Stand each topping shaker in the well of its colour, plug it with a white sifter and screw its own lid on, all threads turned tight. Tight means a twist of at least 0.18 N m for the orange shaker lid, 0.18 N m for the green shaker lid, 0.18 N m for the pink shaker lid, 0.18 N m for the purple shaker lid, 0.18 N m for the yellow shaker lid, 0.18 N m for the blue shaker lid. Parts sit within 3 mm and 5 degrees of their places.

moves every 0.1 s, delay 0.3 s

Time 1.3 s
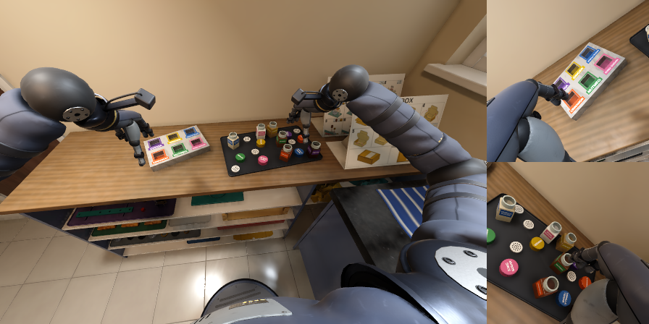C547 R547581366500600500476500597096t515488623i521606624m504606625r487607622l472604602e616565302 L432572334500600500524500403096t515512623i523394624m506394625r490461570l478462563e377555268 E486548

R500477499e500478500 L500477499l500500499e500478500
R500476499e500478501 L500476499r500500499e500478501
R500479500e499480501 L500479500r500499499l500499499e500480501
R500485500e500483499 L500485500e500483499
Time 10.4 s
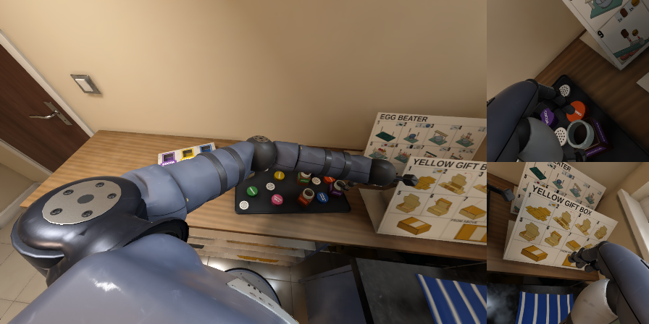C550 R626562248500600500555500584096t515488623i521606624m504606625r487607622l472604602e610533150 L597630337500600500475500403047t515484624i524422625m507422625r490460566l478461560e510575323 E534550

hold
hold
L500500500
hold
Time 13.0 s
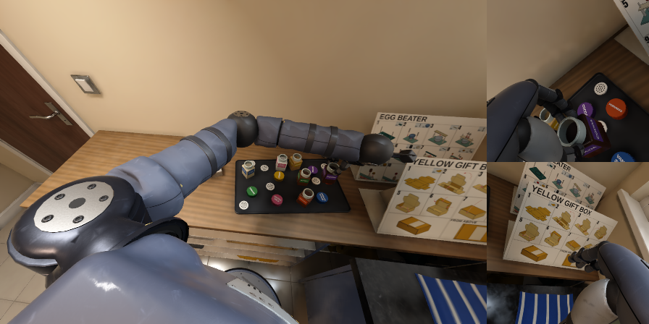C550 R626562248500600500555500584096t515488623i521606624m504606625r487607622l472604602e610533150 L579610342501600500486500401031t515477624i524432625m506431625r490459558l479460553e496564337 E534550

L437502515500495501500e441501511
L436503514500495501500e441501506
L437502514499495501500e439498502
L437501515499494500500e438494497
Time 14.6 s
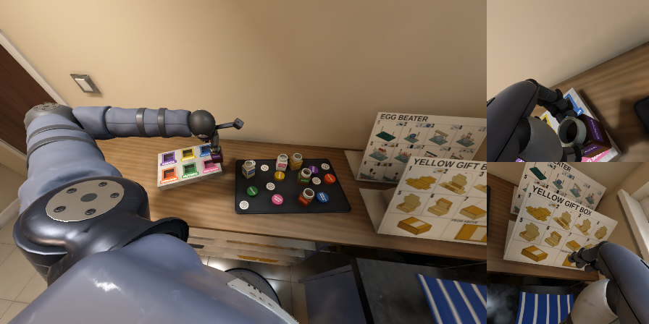C550 R626561248500600500555500584096t515488623i521606624m504606625r487607622l472604602e611533150 L469612367500600500518500402031t515477624i524432625m506431625r490458556l478458550e395551322 E534550

L438501514500495500500
L439503515500494501500
L442507514501494501500e491491478
L450512512501495500500
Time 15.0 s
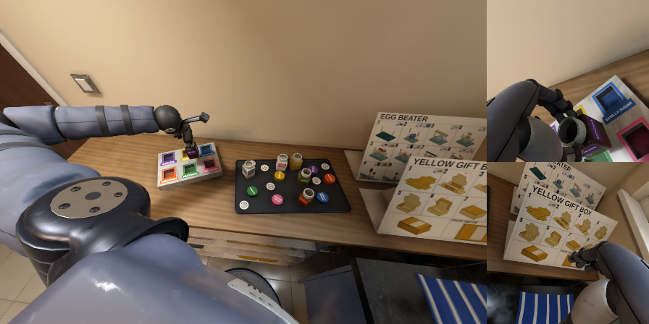C550 R626561248500600500555500584096t515488623i521606624m504606625r487607622l472604602e611533150 L441613374500600500525500403031t515477624i524432625m506431625r490458556l478458550e384541305 E534550

L460516509500495500500t500483496m500508497r500499499
L475519505500496500500
L489517503500496500500
L497510501
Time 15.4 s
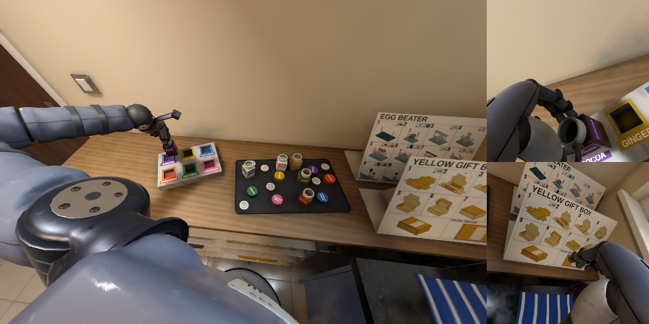C550 R626561248500600500555500584096t515488623i521606624m504606625r487607622l472604602e611533150 L416616380500600500533500406031t515477624i524432625m506431625r490458556l478458550e380537295 E534550

hold
hold
hold
hold
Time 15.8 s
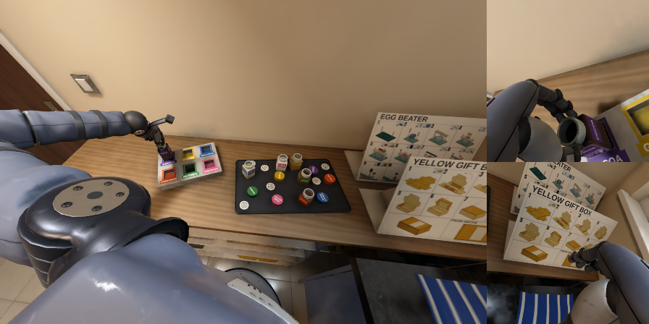C550 R626561248500600500555500584096t515488623i521606624m504606625r487607622l472604602e611533149 L409623381500600500538500408031t514477624i524432625m506430625r490457556l478458550e380538297 E534550

L501500500500500501500
L503501501501500506500
L505501502501499510500
L504502502501499508500t503484496
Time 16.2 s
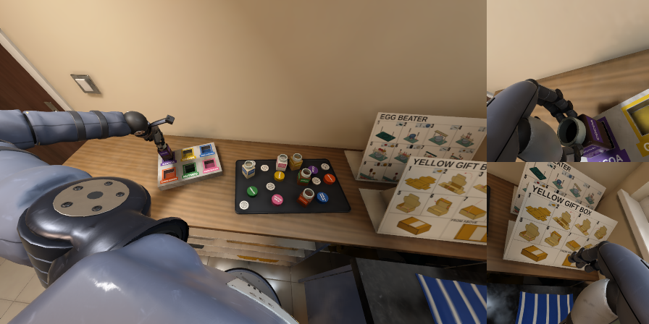C550 R626561248500600500555500584096t515488623i521606624m504606625r487607622l472604602e611533150 L409623381500600500538500408031t514477624i524432625m506430625r490457556l478458550e380538297 E534550

L501504501
L500505499
L500504499
L500504500
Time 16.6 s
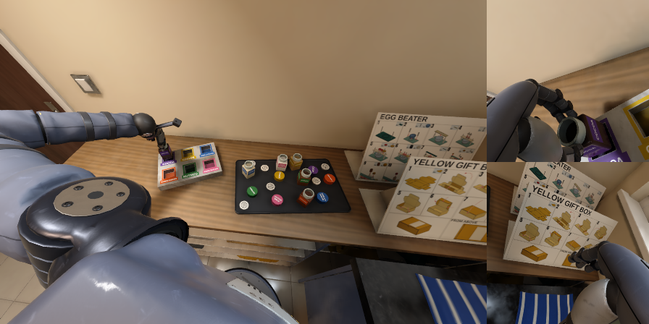C550 R626561248500600500555500584096t515488623i521606624m504606625r487607622l472604602e611533150 L410624382490599501539505408031t514477624i524432625m506430625r490457556l478458550e382539300 E534550

L500505500
L500505500
L500505499
L500505499
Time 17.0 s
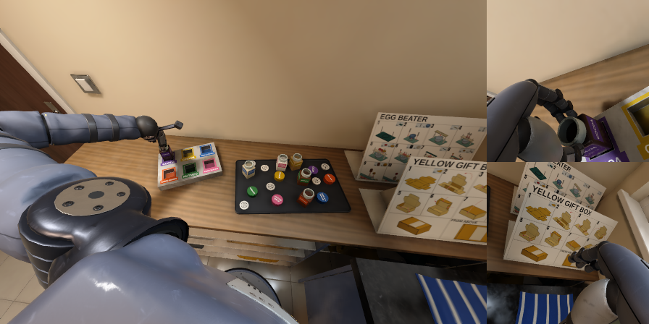C550 R626561248500600500555500584096t515488623i521606624m504606625r487607622l472604602e611533150 L410626382489599501539505408031t515477624i524432625m506431625r490457556l478458550e382540301 E534550

L500505500
L500505500
L500505500
L500505500
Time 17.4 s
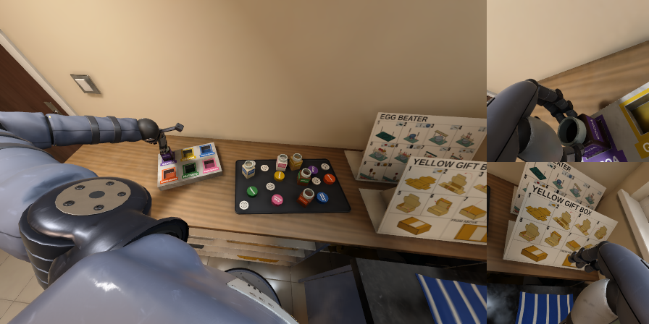C550 R626561248500600500555500584096t515488623i521606624m504606625r487607622l472604602e611533150 L410629382489599501539505408031t515477624i524432625m506431625r490457556l478458550e382540302 E534550

L500505500
L500504500
hold
hold
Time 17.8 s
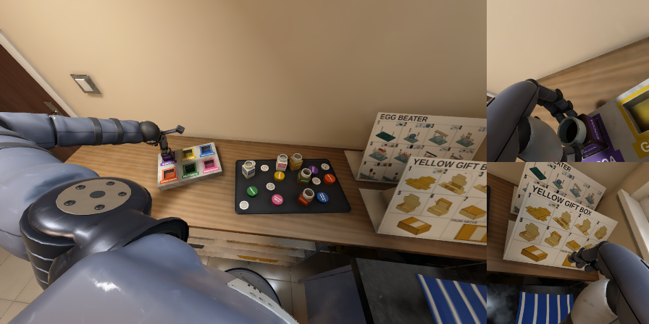C550 R626561248500600500555500584096t515488623i521606624m504606625r487607622l472604602e611533150 L410631382489599501539505408031t515477624i524432625m506431625r490457556l478458550e383541303 E534550

hold
L500500500t501488498i499506499m500506498
L500499500t500497500i500502500m500502500
Lt500501500i500499500m500499500
L501498500t500502500i500498500m500498500
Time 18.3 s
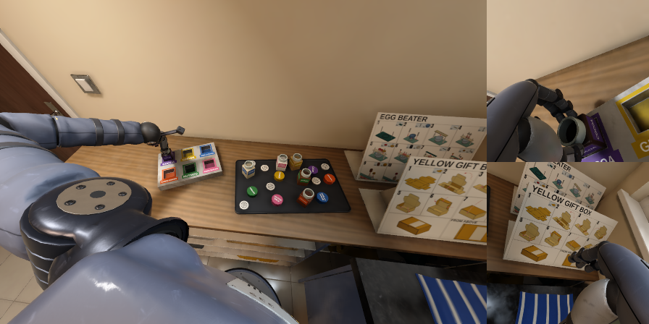C550 R626561248500600500555500584096t515488623i521606624m504606625r487607622l472604602e611533150 L410632382489599501539505408031t515477624i524432625m506431625r490457556l478458550e383541304 E534550

L502490499t500503500i500496500m500496500
L505481499t500504500i500495500m500496500r500500501
L516476496500500499500t501505500i500493500m500494500r500501502l500501501
L528475494500500498500m500496500r500502506l500501504
L542482492500500498500r500501504l501502507
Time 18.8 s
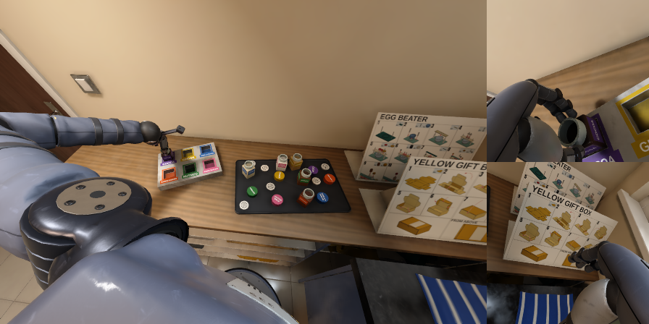C550 R626561248500600500555500584096t515488623i521606624m504606625r487607622l472604602e611533150 L410630382489599501539505408036t514480624i524429625m506428626r490457556l478458550e383541303 E534550

L552490490500500498500r500501506
L557497490500500498500i499500500r500501505l500500502
L558502489499500498500l500500502
L559504488499500498500r500500502
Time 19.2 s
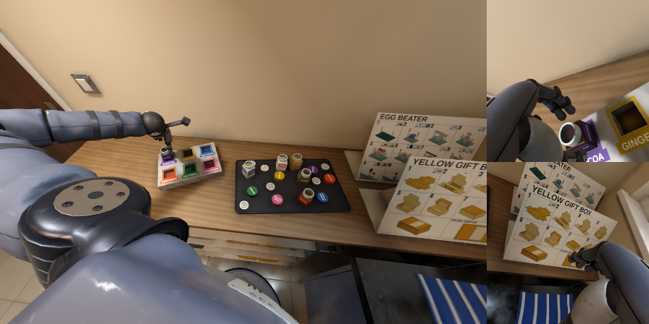C550 R626561248500600500555500584096t515488623i521606624m504606625r487607622l472604602e611533150 L422620380491600501539505408047t515484624i524423626m506422626r490459560l478459554e383541304 E534550

L559504488r500500501
L559504488500500498500r500500501
L559504488500500497500l501501501e538520535
L559504489
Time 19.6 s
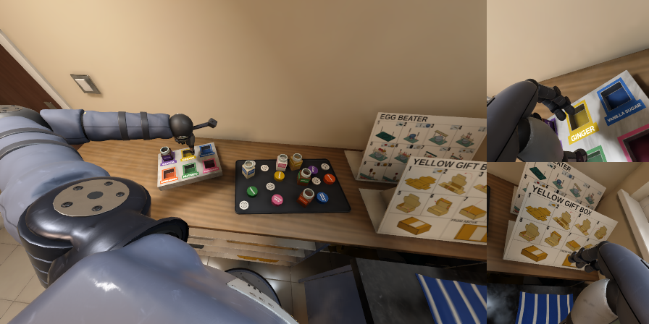C550 R626561248500600500555500584096t515488623i521606624m504606625r487607622l472604602e611533150 L447620374494600501539503408047t515484624i523423626m506422626r490460565l478460558e390549316 E534550

L558504489499500498500
L557505488499499498500
L555505489500500498500
L549506490500500499500e545513518
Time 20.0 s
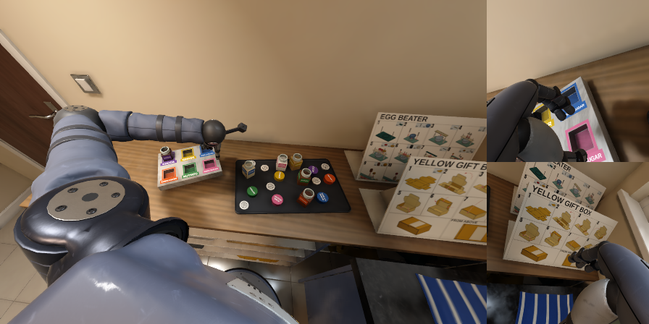C550 R626561248500600500555500584096t515488623i521606624m504606625r487607622l472604602e611533150 L474622369497600501539502408047t515484624i523423626m506422626r490460566l479461559e407558332 E534550

L540506491e540512512
L528507494e528509507
L517509496
L508505499
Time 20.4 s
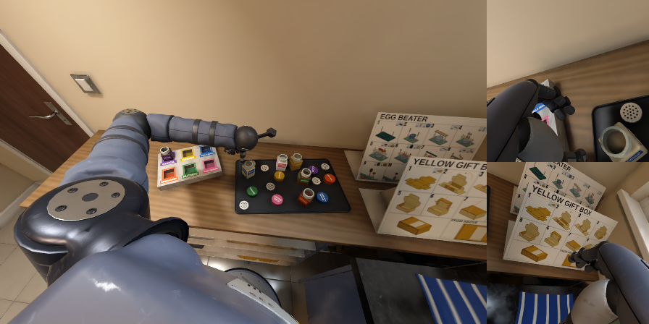C550 R626561248500600500555500584096t515488623i521606624m504606625r487607622l472604602e611533150 L498624364499600500540500408047t515484624i523423626m506422626r490460566l479461559e428566342 E534550

hold
L500500500
hold
hold
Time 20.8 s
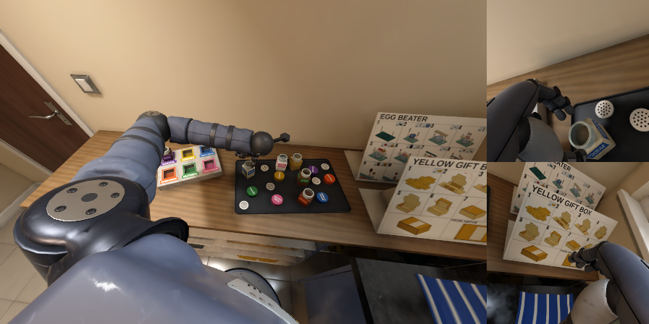C550 R626561248500600500555500584096t515488623i521606624m504606625r487607622l472604602e610533150 L507627363499600500540500408047t515484624i523423626m506422626r490460566l479461559e437570344 E534550

L500505499500500499500
L499510499
L499513500
L499513500
